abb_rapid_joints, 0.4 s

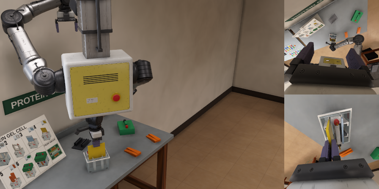R joints 57 5 -124 126 42 -86 41, 147 2 172, 3 -2 -100, 100 4 3, 5. L joints 131 23 -94 85 127 -105 66, 460 81 781, 1 0 -100, 0 -100 0, 94. Torso joints 540. Base. Camera -1279 225 1069, 87 -31 -38, -33 -94 1
T_ROB_R: MoveAbsJ [57.3,5.4,-123.9,125.9,41.6,-86.2,40.9], vmax, fine, tool0;
T_ROB_R: g_MoveTo 5.2;
T_ROB_L: MoveAbsJ [131.3,23.2,-93.8,85.3,127.1,-104.7,65.6], vmax, fine, tool0;
T_ROB_L: g_MoveTo 94.0;
Set_torso [540.1];
Set_base [0.0,0.0,0.0];

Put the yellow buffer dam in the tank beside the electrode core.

T_ROB_R: MoveAbsJ [54.9,6.3,-127.4,120.1,36.9,-80.3,39.3], vmax, fine, tool0;
T_ROB_R: g_MoveTo 5.0;
T_ROB_L: MoveAbsJ [131.4,23.2,-93.8,85.1,127.2,-104.9,65.6], vmax, fine, tool0;
Set_torso [538.4];
